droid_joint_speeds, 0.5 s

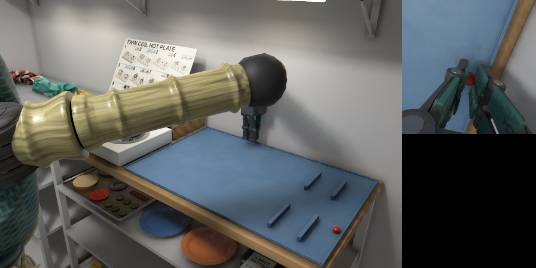R joints 103 39 65 79 -76 -76 -55, 889 -277 910, 0 0 -100, 100 1 0, 12. Torso joints 615. Base. Camera -146 -884 1444, 71 58 -41, 63 -77 0

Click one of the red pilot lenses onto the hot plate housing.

[0.14, 0.06, 0.02, 0.48, -0.03, -0.03, 0.41, 1.00, 0.001, 0.000, 0.000, 0.000]
